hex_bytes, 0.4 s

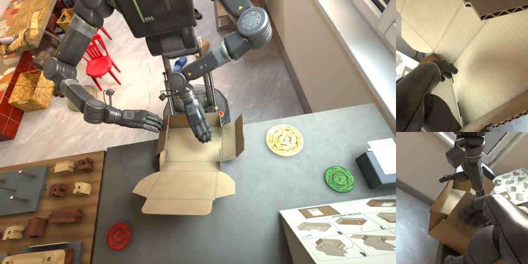R -318 711 432, 31 95 0, 95 -31 -1, 63, tips 15 8 124, 21 85 125, 4 86 125, -12 87 122, -28 88 109. L -110 759 433, 36 93 2, -5 0 100, 96, tips 16 24 115, 21 -118 117, 4 -118 118, -13 -119 114, -28 -115 94. Base. Camera 802, -15 87 47, 98 17 0

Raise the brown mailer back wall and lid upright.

80A8159729D37F07F7E438139007C77F775C7EB80178A7F18007AD8008017B3802800800800800800800017800800800800800800800800800800800800800800800800800800
